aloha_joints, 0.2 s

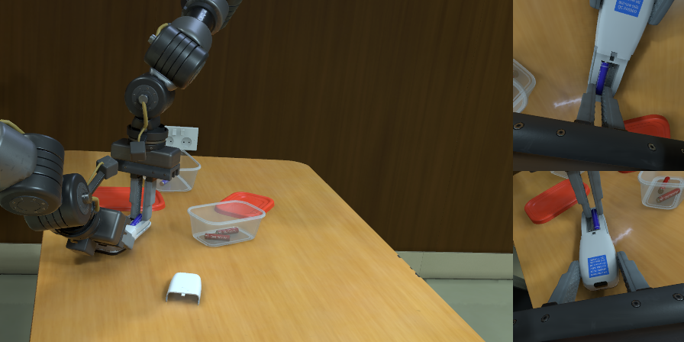R joints 27 34 -76 83 -29 10 -161, 361 -64 18, 0 84 -55, 100 0 0, 53. L joints 59 5 -108 87 -67 -29 -99, 367 44 31, -1 0 -100, -100 0 1, 10. Torso joints 838. Camera 825 -1073 474, -22 94 -28, 96 26 11
[1.029, 0.087, -1.888, 1.519, -1.174, -0.515, -1.724, 0.09, 0.476, 0.586, -1.324, 1.440, -0.508, 0.173, -2.813, 0.48, 0.838]

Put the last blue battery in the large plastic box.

[1.029, 0.087, -1.888, 1.519, -1.174, -0.515, -1.724, 0.06, 0.476, 0.586, -1.324, 1.438, -0.507, 0.177, -2.814, 0.39, 0.838]
